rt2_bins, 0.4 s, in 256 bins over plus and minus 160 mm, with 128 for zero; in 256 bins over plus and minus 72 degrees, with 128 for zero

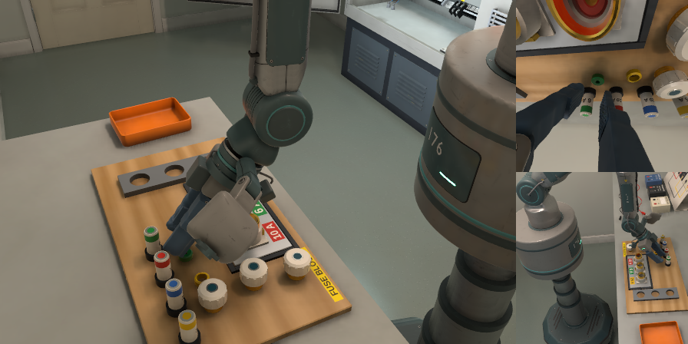R 585 42 52, 58 5 -81, 9 99 12, 30. Camera 569 567 566, -15 -79 -60, -98 19 0

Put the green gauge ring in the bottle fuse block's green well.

0 128 128 125 128 128 128 169
